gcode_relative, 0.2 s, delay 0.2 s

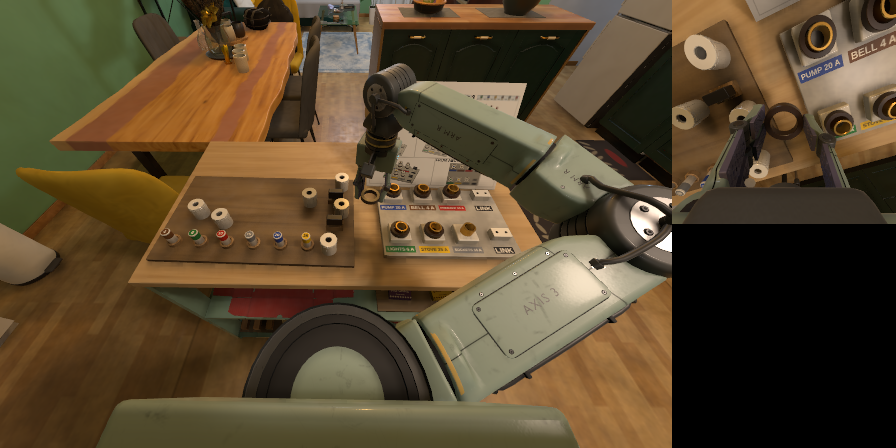R 648 -84 114, 0 0 -100, -39 -92 -1, 48. Base. Head 1 53. Camera 230 1 537, 60 1 -80, 1 -100 0

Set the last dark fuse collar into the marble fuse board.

G91 G1 X-15.0 Y-56.0 Z-0.1 A0.1 B0.4 C-1.1 S39.8
